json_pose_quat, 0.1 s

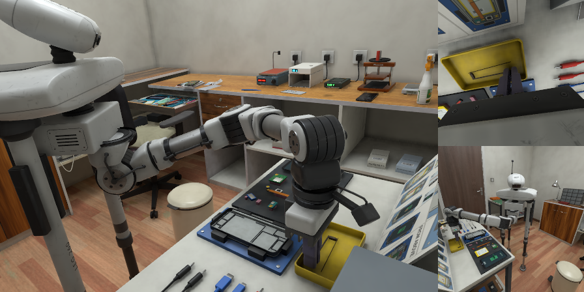R 702 -309 24, 0 0 -100, -57 -82 0, 5. Base. Camera 601 -732 419, -9 92 -38, 99 7 -9
{"arm": {"position": [0.702, -0.309, 0.024], "rotation": [0.002, -0.954, 0.298, -0.001], "gripper": 0.005}, "base": [0.000, 0.000, 0.000]}

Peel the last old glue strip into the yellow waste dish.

{"arm": {"position": [0.702, -0.309, 0.023], "gripper": 0.020}}
